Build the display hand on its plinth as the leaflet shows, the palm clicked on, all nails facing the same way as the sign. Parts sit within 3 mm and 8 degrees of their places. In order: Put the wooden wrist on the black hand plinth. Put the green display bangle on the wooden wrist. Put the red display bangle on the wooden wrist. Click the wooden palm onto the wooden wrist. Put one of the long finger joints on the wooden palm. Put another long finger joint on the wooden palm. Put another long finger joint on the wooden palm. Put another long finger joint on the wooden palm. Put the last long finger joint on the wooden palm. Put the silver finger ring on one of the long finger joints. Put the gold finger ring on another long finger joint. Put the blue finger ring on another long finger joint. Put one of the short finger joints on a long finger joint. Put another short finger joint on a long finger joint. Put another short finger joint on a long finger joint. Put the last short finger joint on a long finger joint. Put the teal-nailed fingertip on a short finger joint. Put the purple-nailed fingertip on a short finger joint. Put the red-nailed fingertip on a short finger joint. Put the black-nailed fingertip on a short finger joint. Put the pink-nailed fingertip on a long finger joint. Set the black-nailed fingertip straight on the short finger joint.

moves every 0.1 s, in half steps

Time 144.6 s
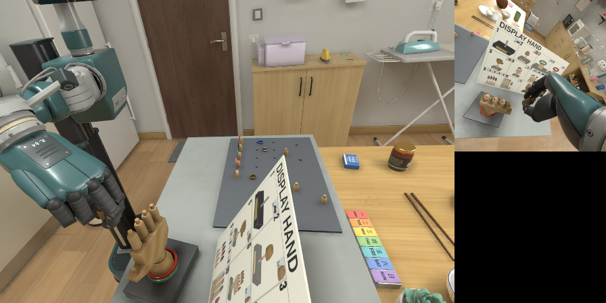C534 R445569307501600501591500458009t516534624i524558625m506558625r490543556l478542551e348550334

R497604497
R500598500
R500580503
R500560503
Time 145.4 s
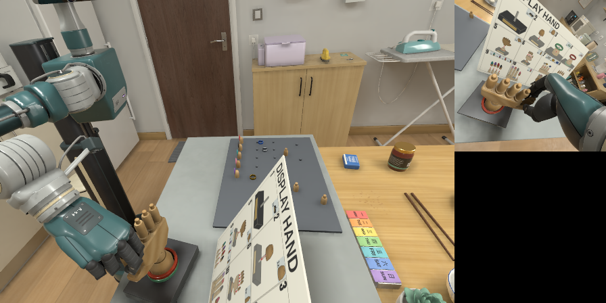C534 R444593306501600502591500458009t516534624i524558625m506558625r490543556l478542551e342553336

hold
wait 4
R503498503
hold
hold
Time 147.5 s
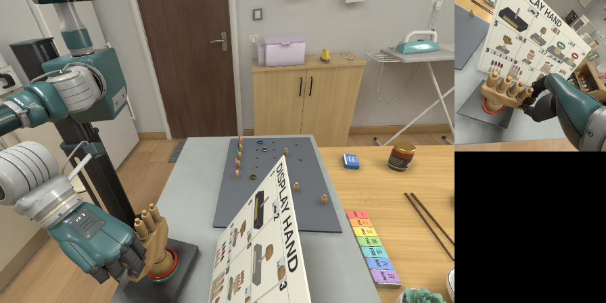C534 R445596306502600502591499458009t515534624i524558625m507558625r490543556l478542551e342553336

R500506503
R500506503t502509497
R500506503
R500504503
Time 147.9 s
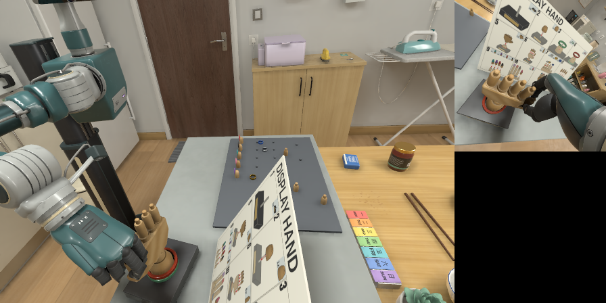C534 R445598306502600502591499458009t515534624i524558625m507558625r490543556l478542551e342553336

R500504503
hold
hold
R500500503
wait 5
Rt501504499i500497499m500499500
Rt500499500i500499500m500499500
Ri500501500m500501500
Rt500499500i500502500m500502500
Rt500498500i500503500m500503500
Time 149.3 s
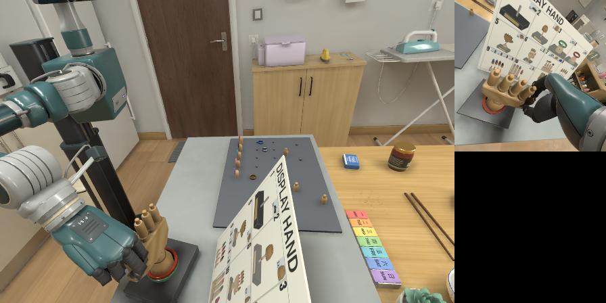C534 R445598307502600502591499458012t515532624i524559625m507559625r490543556l478542551e342553336

Rt500497500i500503500m500503500
Rt500496500i500504500m500504500
Rt500498500i500505500m500505500r500499502l500500502
Rr500498506l501498505
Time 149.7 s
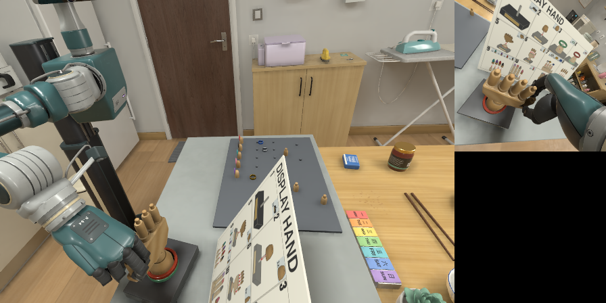C534 R445598307502600502591499458020t515528624i524564625m507564625r490543556l478542551e342553336

Rt500499501r500499504l501497506
Rr500499503l500499503
Rr501498504l500500502
Rl500500502
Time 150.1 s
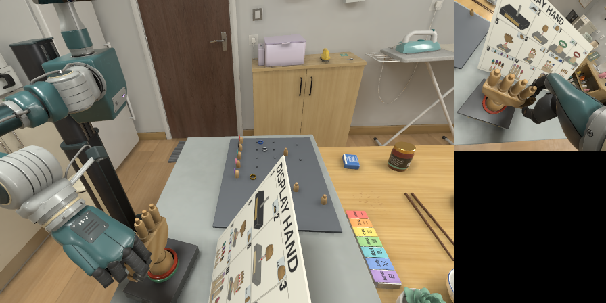C534 R445598307502600502591499458024t515527625i524566625m507566625r490540562l478540556e342553336

Rr500499503
Rr500501502l501499502
R500488503
R500470503
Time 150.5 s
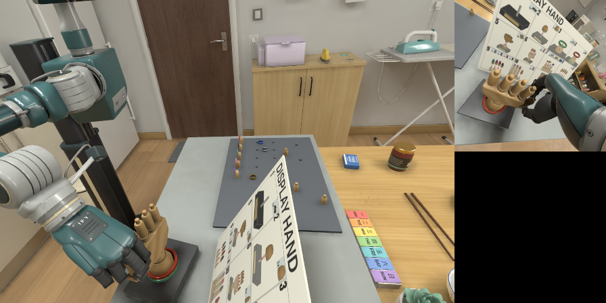C534 R445597306502600502591499458024t515527625i524566625m507566625r490540565l479539559e342553336

R500452503
R500438503
R500434503
R500440503
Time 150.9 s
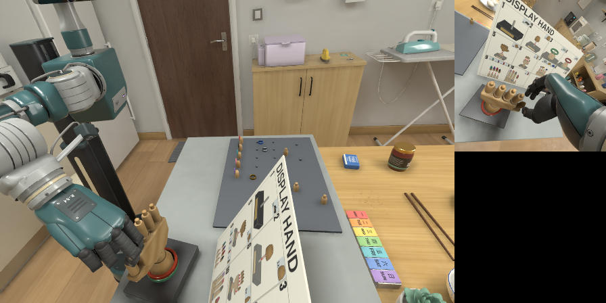C534 R445585307502600502591499458024t515527625i524566625m507566625r490540566l479539559e343551336

R500458503
R500482503
hold
hold
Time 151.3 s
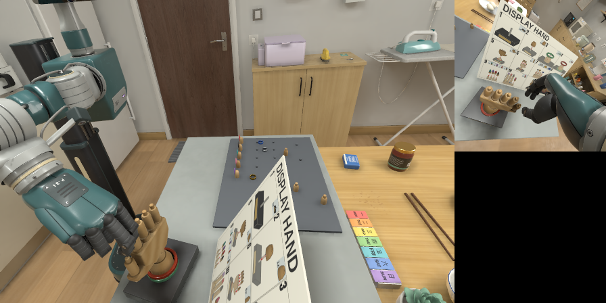C534 R445580307502600502591499458024t515527625i524566625m507566625r490540566l479539559e344551335

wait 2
Rt500496501i499506502m499497498
Rt500484502i497519503m498484486
Rt500471500i494531500m499477467
Rt500467498i495531497m500484461
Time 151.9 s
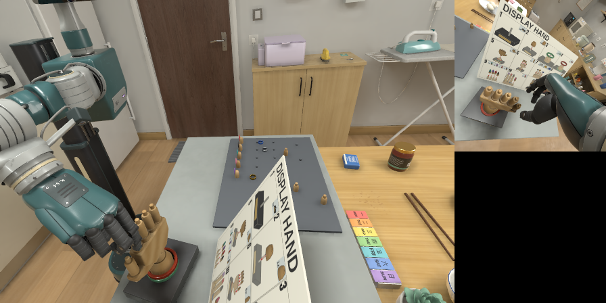C534 R445580307502600502591499458040t515513626i521585628m505550609r490540566l479539559e344551335

Rt500475496i494521495m501494470
Rm501499485
Rm501498493
Rt500499500m500500495
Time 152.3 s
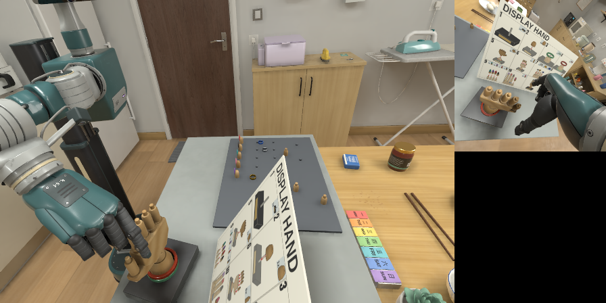C534 R445580307502600502591499458071t515489623i516606623m506543578r490540566l479539559e344551335

Rm500501496
hold
Rm500500499
hold
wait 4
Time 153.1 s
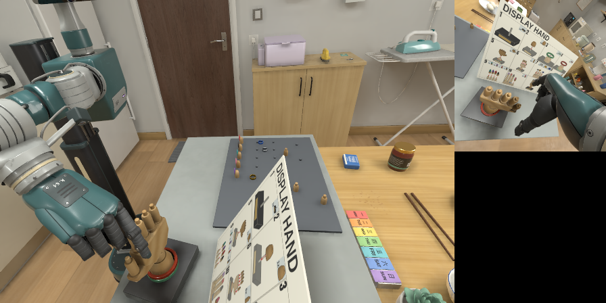C534 R445580307502600502591499458072t515488623i515606623m506544574r490540566l479539559e344551335

R511502520t500503501i499489502e507506498
R526508544t500509501i499484501e517506493
R540514567500494500500t500511501i500483496
R548520582500488500500t500511500i500487489
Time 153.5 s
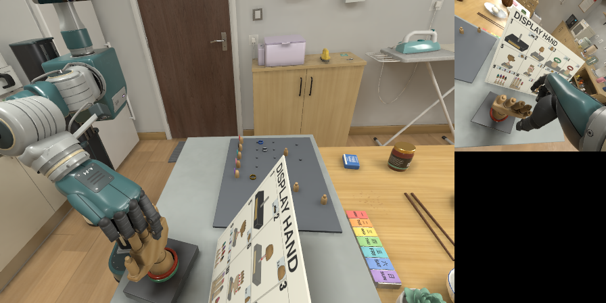C534 R451583317502600502592499461052t515498624i515587622m506544574r490540566l479539559e346551334

R555522593500482500500t500509497i501488484
R556524597500480500500t500511491i501490488
R558524595498480499500t501513483i502490493
R558524595498480499500t501510485i501492498
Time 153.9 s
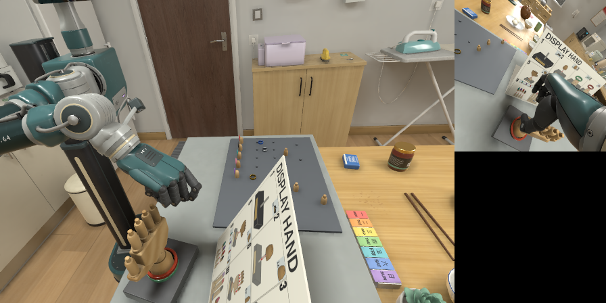C534 R463588337501600502597499474030t516513612i516573608m506544574r490540566l479539559e356549331

R556524597500480500500t501510491i501496500e565502483
R556522597500480500500t500505499e574506488
R556522597500480500500t500502499i501496499m500500499r500500499l500500499
R556522597500480500500t500500499i500499500m501500500r500500501l500500501
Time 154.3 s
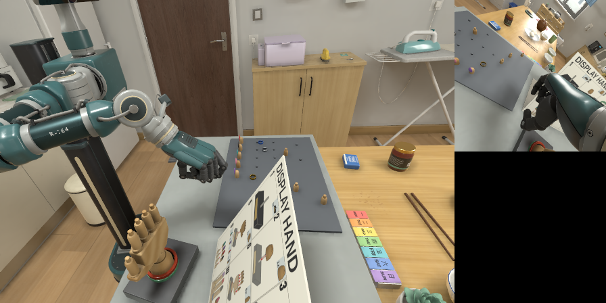C534 R476593357500600502599500489022t516519607i517569607m506544574r491540565l479539559e372550328

R555522595498480499500t501504499m500500501
R554524597498480499500m500500501l500500501
R554524597498480499500
R555522595500482500500t500501499i500498499m500500499r500500499e595502516
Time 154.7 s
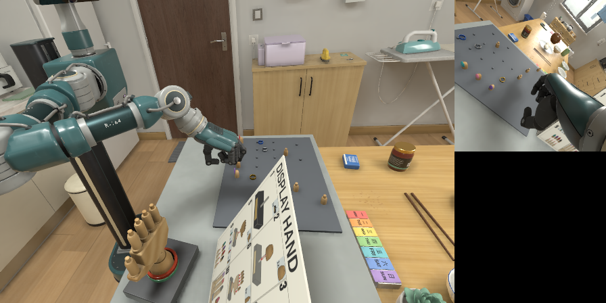C534 R488599378500600501600500504018t517523607i517570608m506543575r491540566l479539560e393551328

R555522595500482500500t500503499i501496499m500500497r500500497l500500498e598502521
R554524597498480499500t500501500i500501500m500500499r499500500l501500500
R555522595498480499500i500502501m500500501
R552522596500480500500l500500501
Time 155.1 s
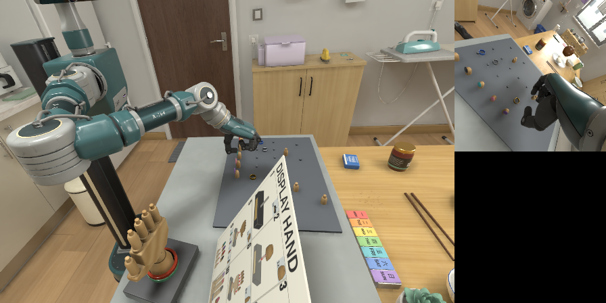C534 R501604398499600501598500519017t517525606i517569608m506543574r490540566l479539560e414552335

R552522596498480499500
R555522595500480497500e583510554
R554522597500482497500e581508559
R552524596498482499500
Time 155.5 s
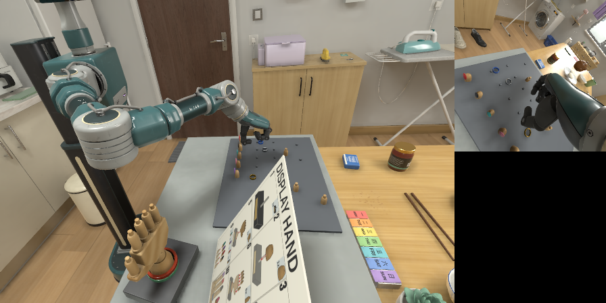C534 R513610418500600500594500533017t517525606i517570608m506544574r490540566l478539560e433554346

R550526591500484500500
R547530583500490500500
R532538557
R515542532500498497500
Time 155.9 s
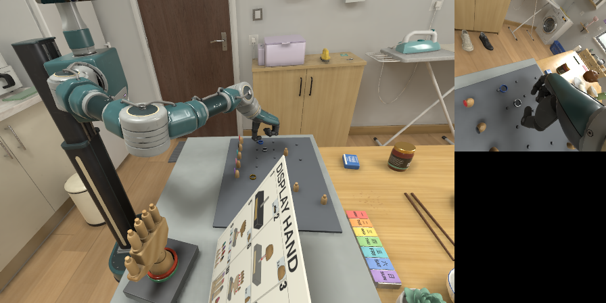C534 R522617433499600499592501539017t517525606i517570608m506544574r490540566l478539560e446559360

R502528510
R499510502
hold
hold
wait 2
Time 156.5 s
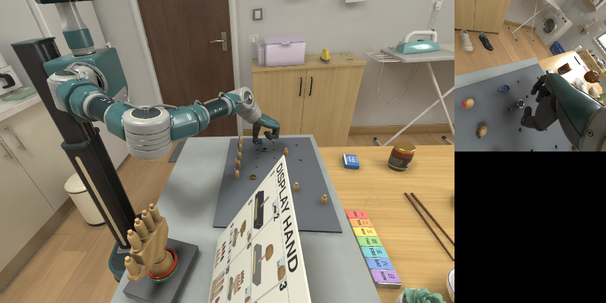C534 R523620434500600500592500539017t517525606i517570608m506544574r490540566l478539560e447561361

R496498502
hold
hold
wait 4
R496514502
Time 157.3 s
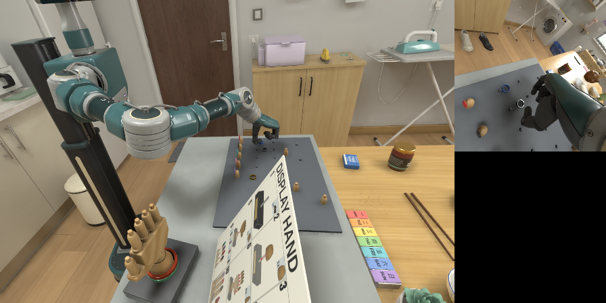C534 R522620434500600500592500539017t517525606i517570608m506544574r490540566l478539560e447561361

R497530503e502508504
R497540503
R497540503
R496538502
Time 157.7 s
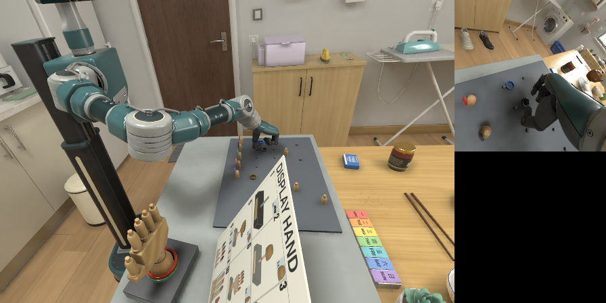C534 R522628434500600500592500539017t517525606i517570608m506544574r490540566l478539560e447564362

R499526502
R499512502
hold
R496502502
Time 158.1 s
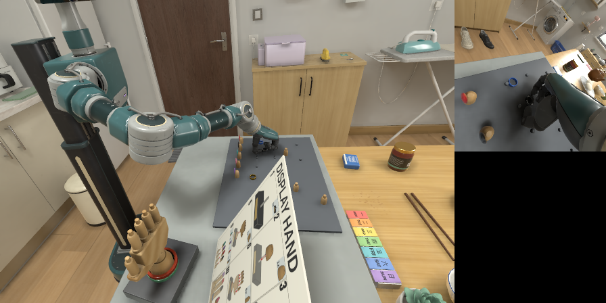C534 R522631434500600500592500539017t517525606i517570608m506544574r490540566l478539560e447565363

Ri499500500
Rt500503500i500497500
Rt500505500i500495500
hold
Ri500495500
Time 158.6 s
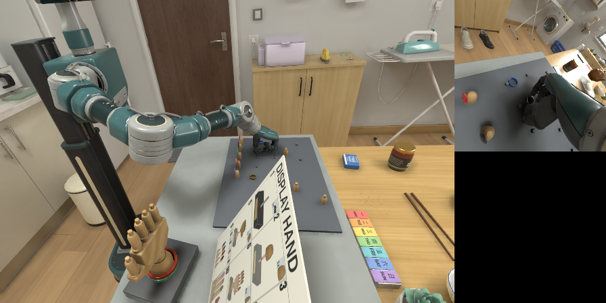C534 R522631434500600500592500539011t517529606i517566607m506543574r490540566l478539560e447565363

Ri500495500
Rt500501500
Rt500502500i500495500
Rt500500499i500499499
Rt501502498i501497498m500500497r500500497l501500498
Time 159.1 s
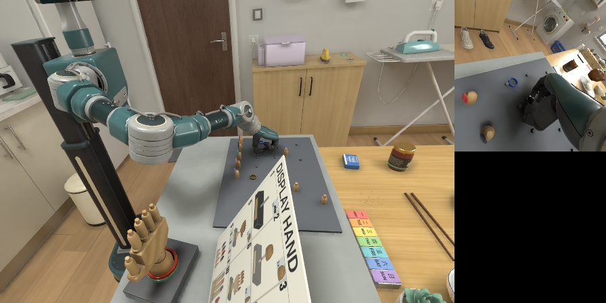C534 R522631434500600500592500539008t517529607i518563608m506543574r490540566l478539560e447565363

hold
Rt501503499i501496499m500500497l501500497
Rm500500497r500500497l501500497
Rm500500497
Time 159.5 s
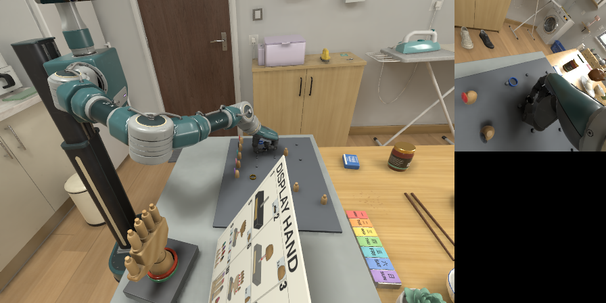C534 R522631434500600500592500539007t518531606i518562607m506544571r490540563l479539557e447565363

Rm500500497r500500497l501500498
Rt499502499i500496499m500500497r500501497l500500498
R499498502
R499482502m500500497r500501498l500501498
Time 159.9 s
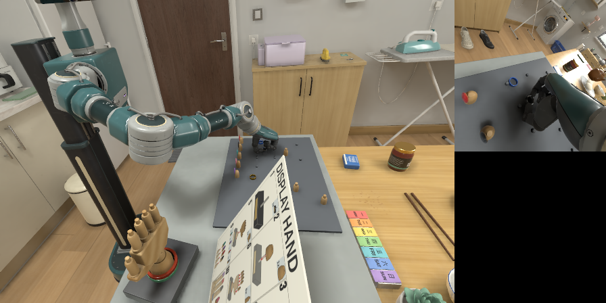C534 R522631434500600500592500539007t518531606i518563607m506544567r490540559l479539554e447565363

R495464496
R481450479
R467448456500502500500m500501499r500501499l500501499
R456450435500504500500
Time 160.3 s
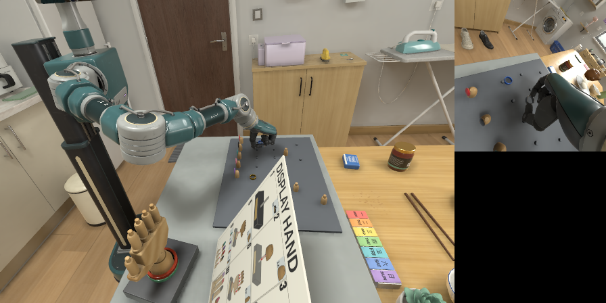C534 R519622429500600500592500539007t517531606i518563608m506544565r490541558l478540553e443561357

R448458423500504500500
R445462420502504501500
R445462420502504501500
R445464420499504502500e424472444
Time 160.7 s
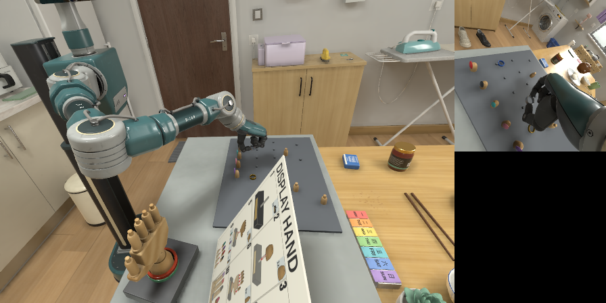C534 R507613412501600501593499536007t517531606i518563608m506545564r490542558l478541552e428557343

R443464419499504502500
R445462420499504502500
R446462419499504502500
R446464419500504500500
